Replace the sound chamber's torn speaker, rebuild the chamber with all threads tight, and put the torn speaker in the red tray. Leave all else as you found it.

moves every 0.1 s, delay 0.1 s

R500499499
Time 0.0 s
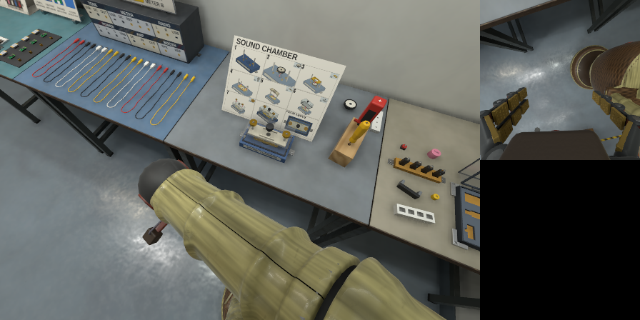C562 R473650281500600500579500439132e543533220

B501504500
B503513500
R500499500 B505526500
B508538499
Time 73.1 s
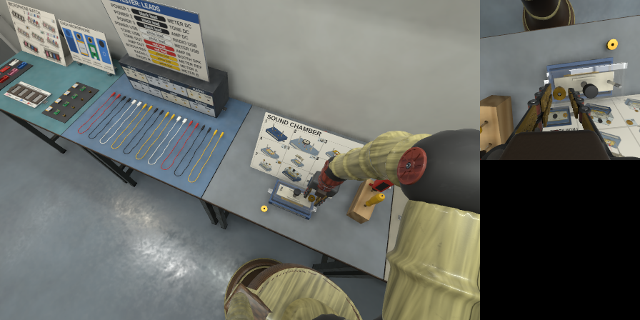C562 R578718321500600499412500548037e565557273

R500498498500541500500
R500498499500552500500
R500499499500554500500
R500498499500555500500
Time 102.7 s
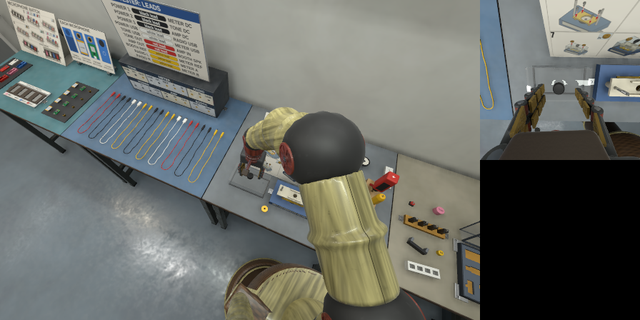C562 R515716349500600500594500467068e532564286

R524493489500481500500
R530498486500475500500
R536501483500468499500
R542505479500461499500
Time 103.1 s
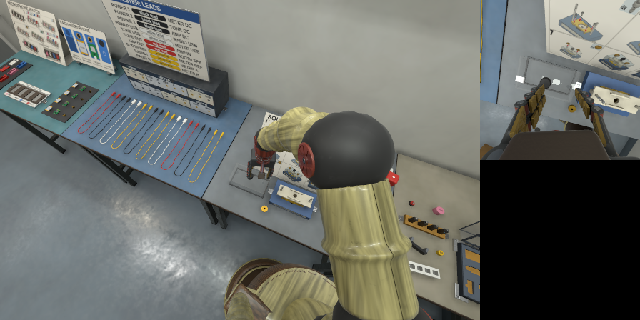C562 R525714345499600500600501496068e537560282

R546506479500455499500
R548507478500453499500
R547508478500455499500
R545507479500461499500
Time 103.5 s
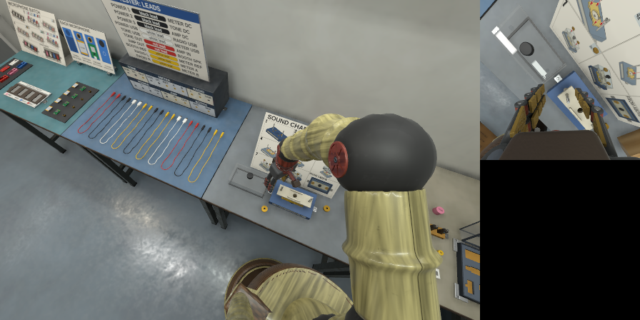C562 R544717336499600500582501557068e547558280

R540506481500468499500
R531504484500477499500
R521502489500486499500
R510500494500494499500
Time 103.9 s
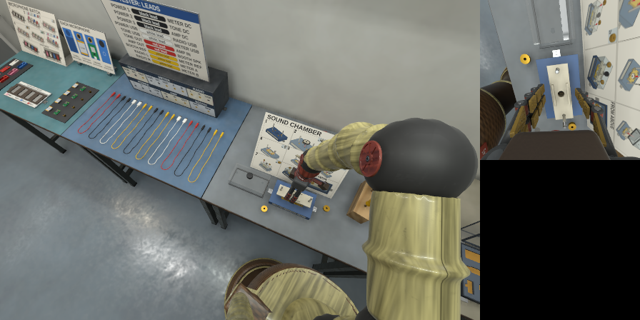C562 R561720329499600500546501589068e556559278

hold
hold
hold
hold
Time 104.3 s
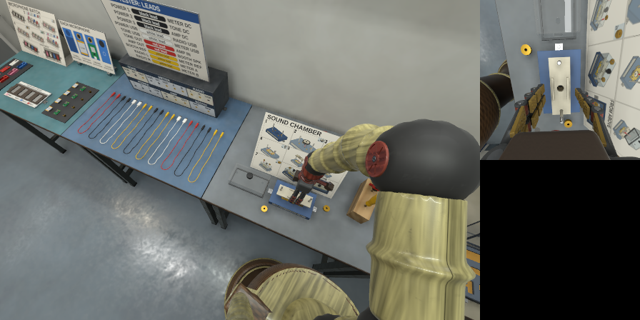C562 R563721327499600500541501591068e557559278

R501506499
R500513499
R500516499
R500515499
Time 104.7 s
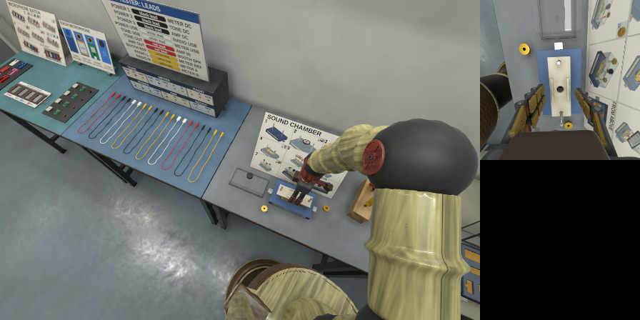C562 R563724328500600499541501591068e557561281

R500511499
R500507498
R500502498
hold
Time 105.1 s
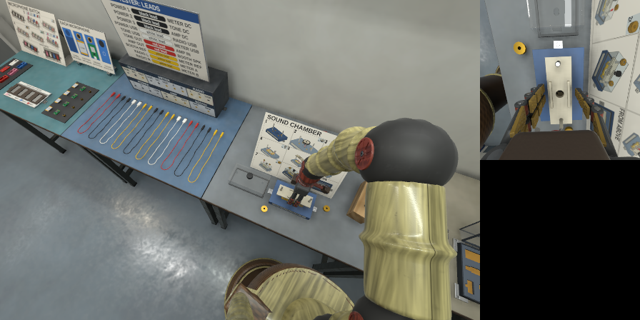C562 R563730327500600499541501591068e558565283

hold
R500499499500500500472
hold
hold
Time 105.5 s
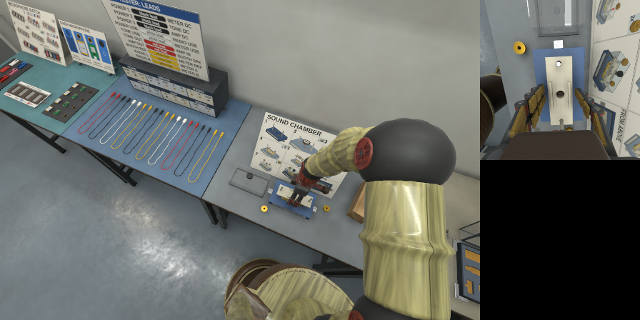C562 R563730327500600499541501591068e558565284

hold
hold
hold
hold
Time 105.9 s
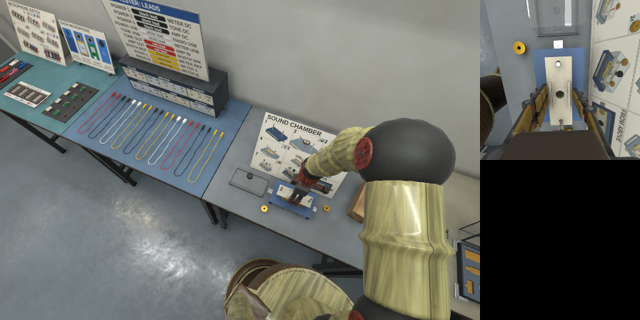C562 R563730327500600499541501591051e558565284

hold
hold
hold
R500497499
